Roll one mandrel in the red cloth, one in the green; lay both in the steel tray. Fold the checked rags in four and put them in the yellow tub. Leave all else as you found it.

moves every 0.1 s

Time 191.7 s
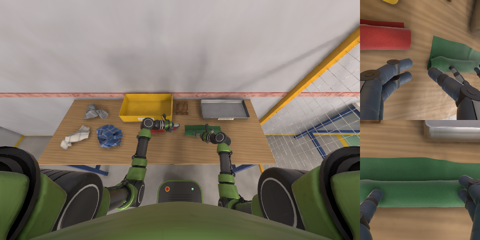C558 R547709354500577564599493509118t500432645i512567647m488567646e556654235 L492695355541587526589455509024t500521645i512480647m488480646e448655252 E500558

hold
hold
R500496499
R500493498
R500491496
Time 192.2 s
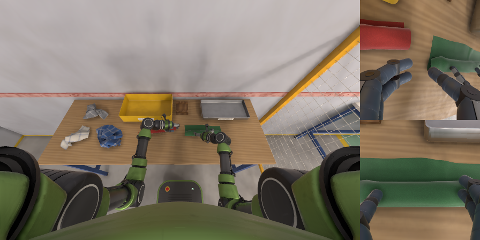C558 R547708354500577564599493509118t500432645i512567647m488567646e556654235 L492695355541587526589455509024t500521645i512480647m488480646e448655252 E500558

R500493493
R500496487
R500499482
R500503484
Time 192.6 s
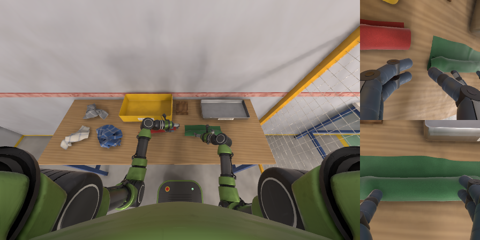C558 R548706351500577564599493509118t500432645i512567647m488567646e556654231 L492695355541587526589455509024t500521645i512480647m488480646e448655252 E500558

R500508490
R500510496
R500510499
R500508502
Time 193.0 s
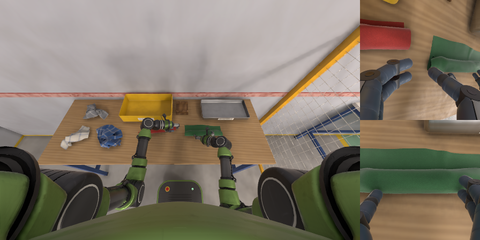C558 R548709349500577564599493509118t500432645i512567647m488567646e556653229 L492695355541587526589455509024t500521645i512480647m488480646e448655253 E500558

R500506506
R499503507
R500499507
R500497507
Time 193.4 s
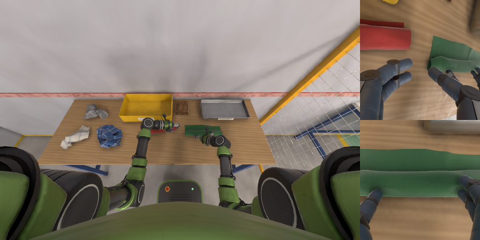C558 R547711351500577564599493509118t500432645i512567647m488567646e556654232 L492695355541587526589455509024t500521645i512480647m488480646e448655252 E500558

R500496507500501500500
R500497507
R500497508
R500497508
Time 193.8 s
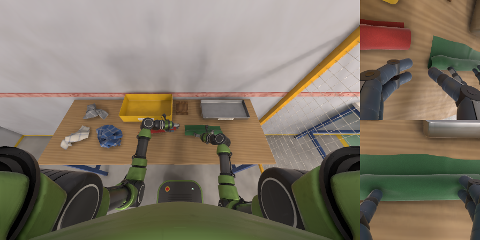C558 R548710353500577564599493508118t500432645i512567647m488567646e556654234 L492695355541587526589455509024t500521645i512480647m488480646e448655252 E500558

R500497508
R499498508
R499497508
R500497509
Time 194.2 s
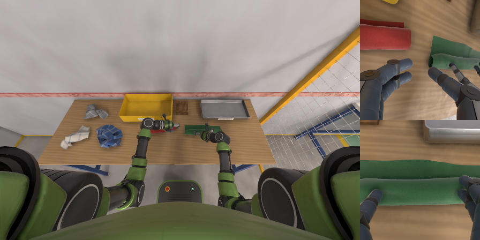C558 R547709357500577564599493508118t500432645i512567647m488567646e557654237 L492695355541587526589455509024t500521645i512480647m488480646e448655252 E500558

R500498509
R500499508
R500499507
R500500505
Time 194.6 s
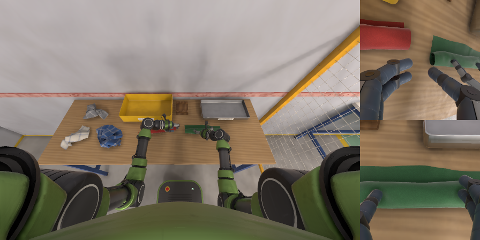C558 R547709360500577564599493508118t500432645i512567647m488567646e557655240 L492695355541587526589455509024t500521645i512480647m488480646e448655253 E500558

hold
hold
hold
R500501499
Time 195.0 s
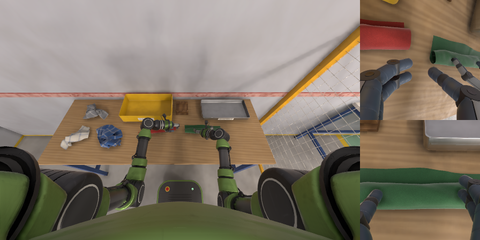C558 R548708361500577564599493508118t500432645i512567647m488567646e557655241 L492695355541587526589455509024t500521645i512480647m488480646e448655252 E500558

hold
R500499499m500500501
R500495498
R500493497t500501501
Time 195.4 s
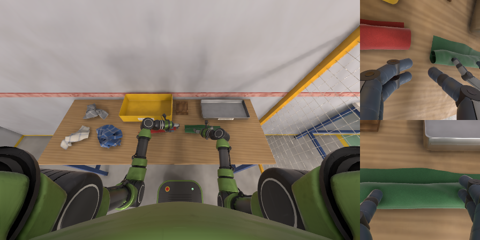C558 R547708361500577564599493508118t500432645i512567647m488567647e557655241 L492695355541587526589455509024t500521645i512480647m488480646e448655252 E500558

R500492495t500501500
R500495490
R500498483
R500501482t500499500
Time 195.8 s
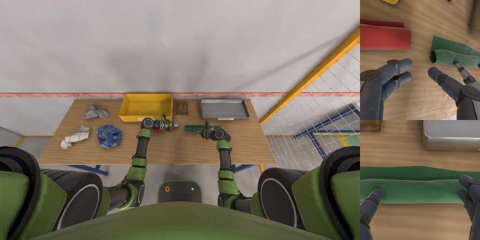C558 R547706358500577564599493508117t500433646i512567647m488567647e557655238 L492695355541587526589455509024t500521645i512480647m488480646e448655252 E500558

R500505486m500500499
R500508493
R500510497
R500510500
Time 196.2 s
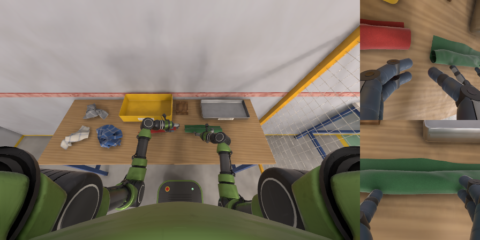C558 R548709355500577564599493508118t500432646i512567647m488567646e556654235 L492695355541587526589455509024t500521645i512480647m488480646e448655253 E500558

R500508504
R500504507
R499500508
R499498507
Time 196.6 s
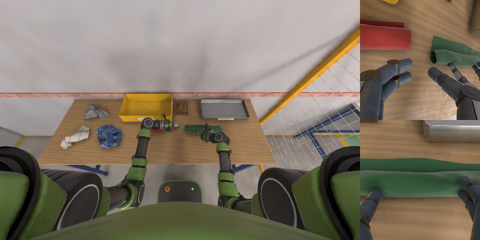C558 R547711357500577564599493508118t500432646i512567647m488567646e557654237 L492695355541587526589455509024t500521645i512480647m488480646e448655252 E500558

R500496507
R500496507
R500496507
R500497508
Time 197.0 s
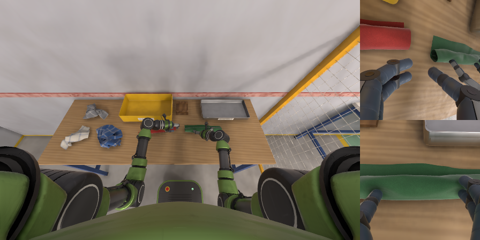C558 R547710359500577564599493508118t500431646i512567647m488567646e557655240 L492695355541587526589455509024t500521645i512480647m488480646e448655252 E500558

R500498508
R500498508m500499501
R500498508500501500500
R500497508
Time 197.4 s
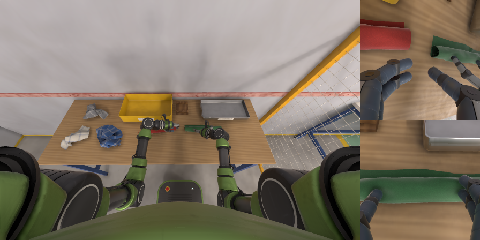C558 R547709362500577564599493508119t500431646i512567647m488567647e557655242 L492695355541587526589455509024t500521645i512480647m488480646e448655252 E500558

R500498509
R500499509
R500499509
R500500507t500501500
